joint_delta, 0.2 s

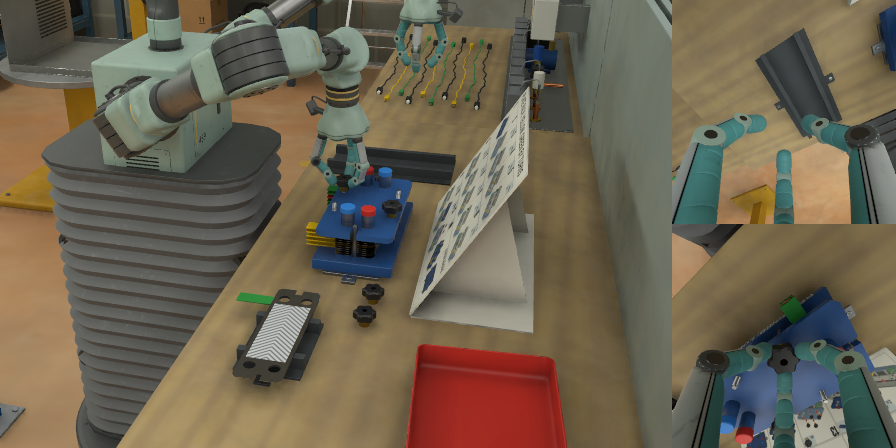R joints 123 29 -109 118 -92 87 -148, 409 -96 107, 3 4 -100, 92 39 4, 27, tips 0 -22 145, 19 11 146, -18 11 145. L joints 127 41 -103 86 -110 130 -92, 492 265 237, 0 0 -100, 0 -100 0, 44, tips 0 30 147, 26 -15 146, -26 -15 146. Torso joints 248. Base. Camera 684 -1395 692, -19 87 -46, 97 22 1

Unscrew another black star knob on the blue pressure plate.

R501501503501502500502485t500517492i478488488m520488489 L500500500500500500500501t500500500i500500500m500499500 B500500500
